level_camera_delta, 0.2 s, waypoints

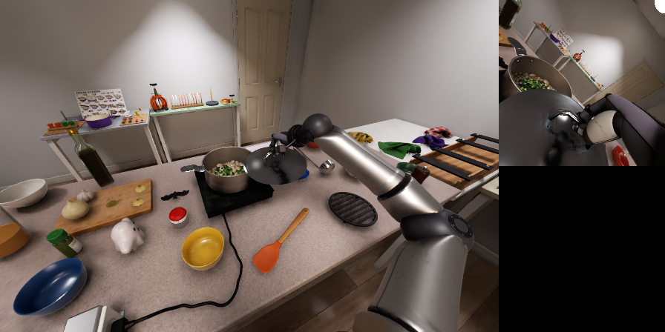R 87 307 501, -17 97 20, -38 -25 89, 0, tips 13 37 102, 18 42 105, 6 40 102, -10 40 100. Base. Head -24 35. Camera 1466, 0 58 81, 100 0 0

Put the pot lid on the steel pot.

R432499531500500502501t505531480i496474483m498494496r500499500 B500500500
